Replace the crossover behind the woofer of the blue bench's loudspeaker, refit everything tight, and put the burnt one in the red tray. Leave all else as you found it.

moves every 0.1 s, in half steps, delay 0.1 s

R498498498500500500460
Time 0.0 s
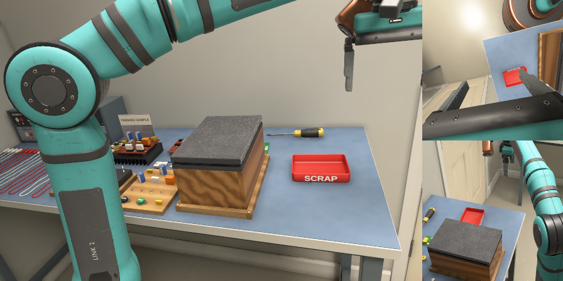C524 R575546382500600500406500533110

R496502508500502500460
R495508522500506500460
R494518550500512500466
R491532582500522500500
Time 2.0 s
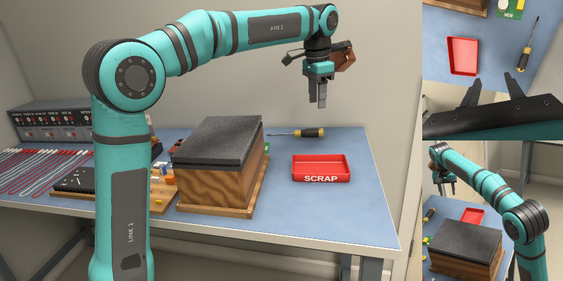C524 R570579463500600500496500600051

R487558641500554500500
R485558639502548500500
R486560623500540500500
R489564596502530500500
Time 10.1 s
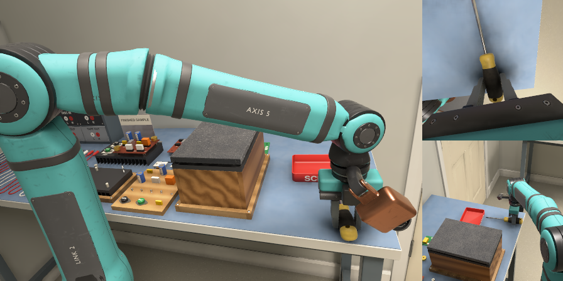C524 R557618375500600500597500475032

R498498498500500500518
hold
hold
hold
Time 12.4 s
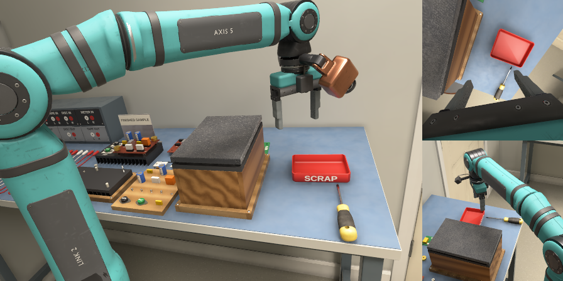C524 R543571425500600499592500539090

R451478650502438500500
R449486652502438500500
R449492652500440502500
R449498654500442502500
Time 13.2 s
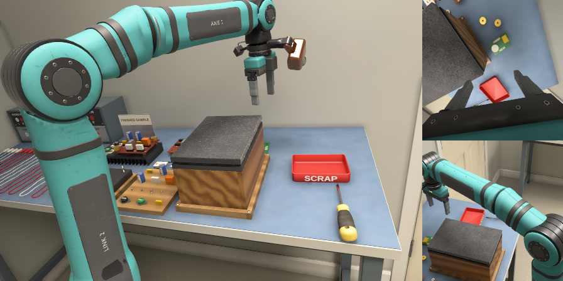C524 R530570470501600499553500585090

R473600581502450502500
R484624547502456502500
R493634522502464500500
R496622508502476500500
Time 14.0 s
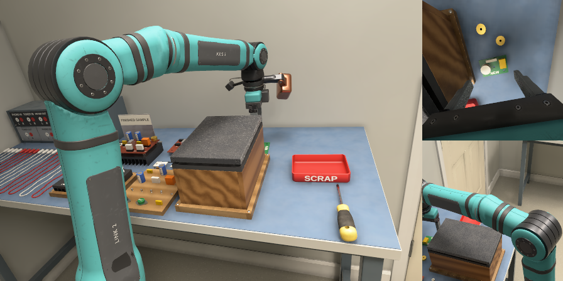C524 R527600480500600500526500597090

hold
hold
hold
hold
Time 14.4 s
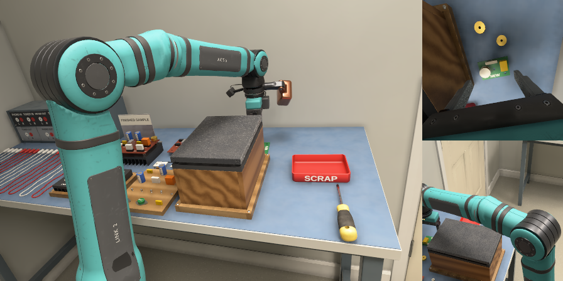C524 R527603480500600500526500597090

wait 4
R498516494500502500484
R500534490
R500552490
R500560492500502500500
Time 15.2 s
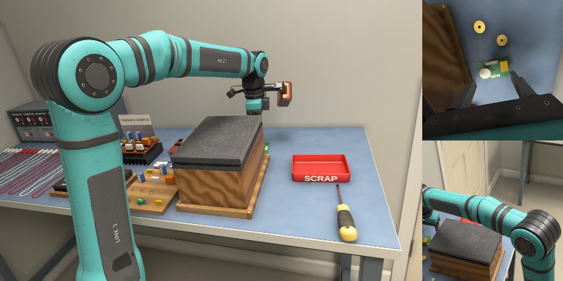C524 R527605480500600500527500596074

R498554494
R498542496
R498526498
R498512498
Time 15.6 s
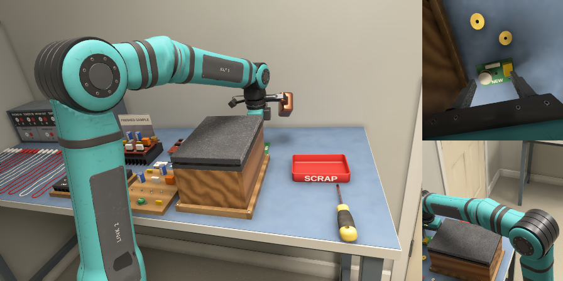C524 R527613479500600500527500596074

hold
R498500498500500500460
R498500498500500500460
R498500498498500500460
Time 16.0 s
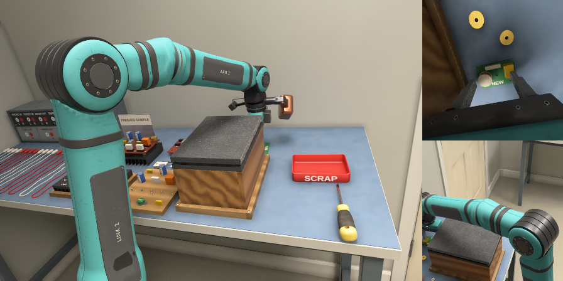C524 R527615479500600501528499596069

R498500500498500500460
R498498500500500500470
R498498500500500500500
hold
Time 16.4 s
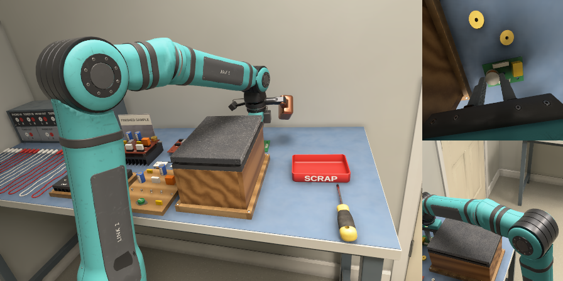C524 R527615479500600500528500596030

R498494498
R498490498
R498486498
R498482498
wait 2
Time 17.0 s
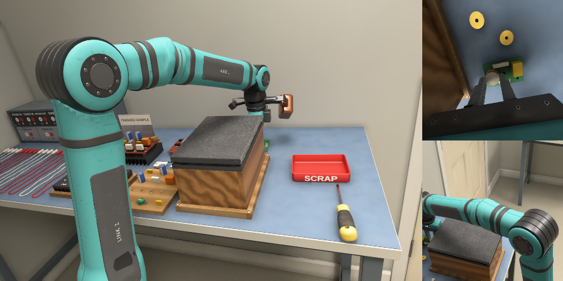C524 R527614479500600500528500596030

R498492500
hold
hold
hold
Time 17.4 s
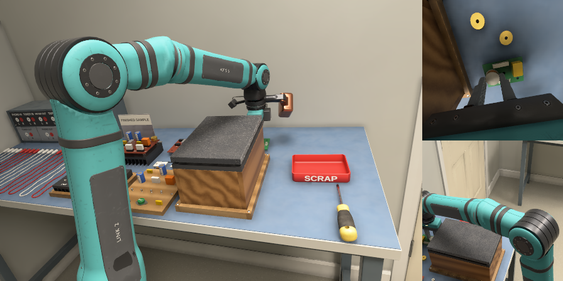C524 R527613479500600500528500596030

R508486504
R522476507500502500500
R550470504500516500500
R576472497500536500500
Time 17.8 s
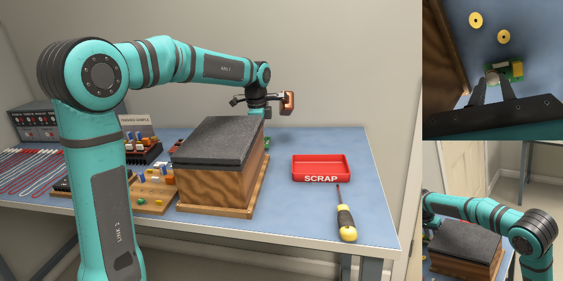C524 R529611480500600500529500596030

R600480487500564500500
R611490476500590498500
R613498470500608498500
R611498468500618498500
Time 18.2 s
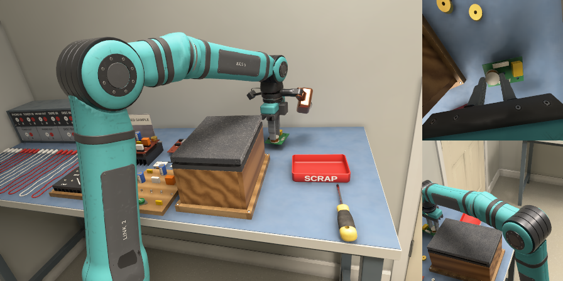C524 R543609478500600500557500582030

R607500468500622498500
R605500470500622498500
R607500468500622500500
R611500468500620500500
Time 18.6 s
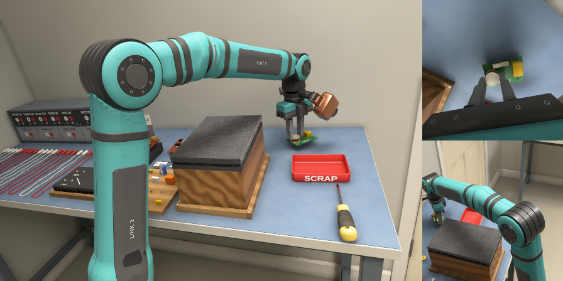C524 R559609473500600500594500534030

R609502468500610500500
R601506471500594500500
R575512477500564498500
R548520484500538498500
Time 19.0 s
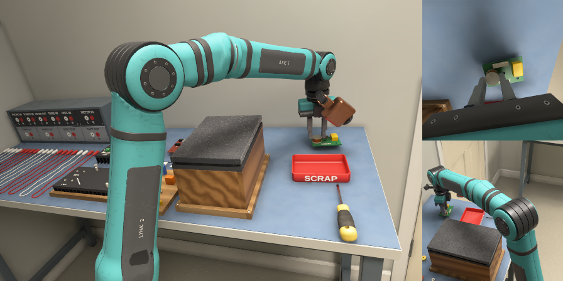C524 R576611468500600500597500475030

R524522491
R508524496
R502518498
hold
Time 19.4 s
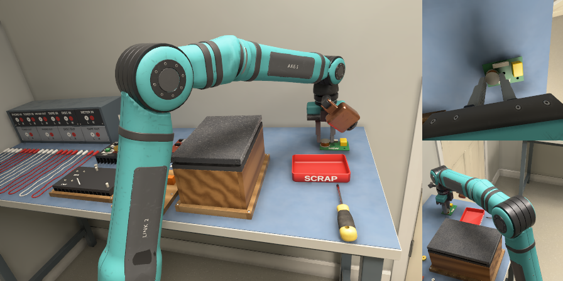C524 R579614467500600500595500468030

hold
hold
hold
R498498498500500500513
hold
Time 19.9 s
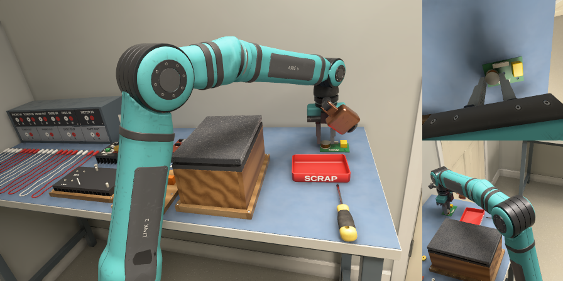C524 R579615467500600500595500468038

hold
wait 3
R498480500
R496460498500500500483
R488430496500496498500
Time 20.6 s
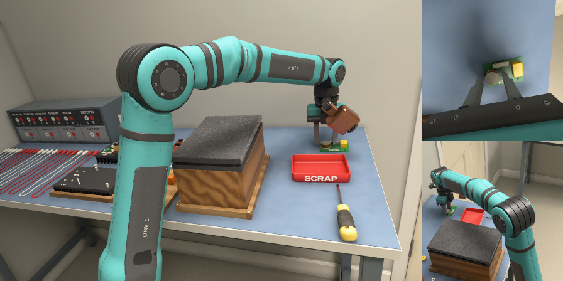C524 R579615467500600500595500468043

R474410495498490498500
R444400488494474496500
R415400483488458492500
R391402476482442491500
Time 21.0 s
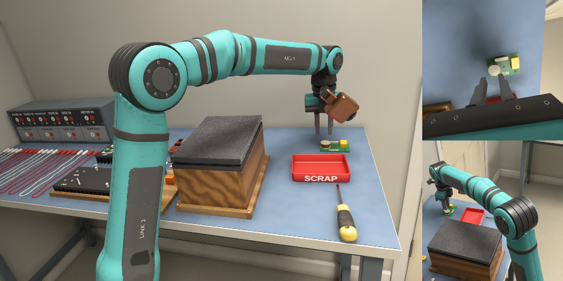C524 R575603466501600499597498474026

R379404472478430489500
R377408470474422489500
R377408470470416489500
R375408470466410491500
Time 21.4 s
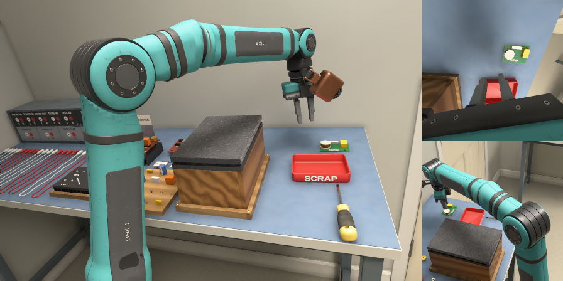C524 R558589463509599489599492510026

R373408470460406491500
R373412468456402493500
R371420468450400496500
R371430468444398500500
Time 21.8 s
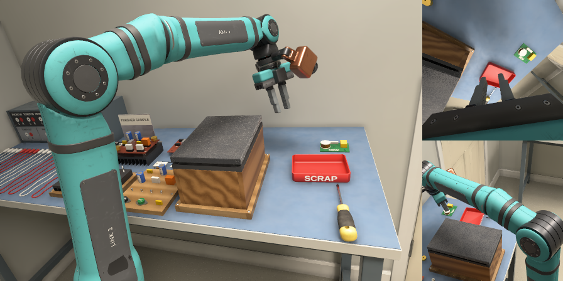C524 R542577459520596478586494551026

R369442468440398502500
R369454468436400504500
R369464468434404504500
R369474468430406506500
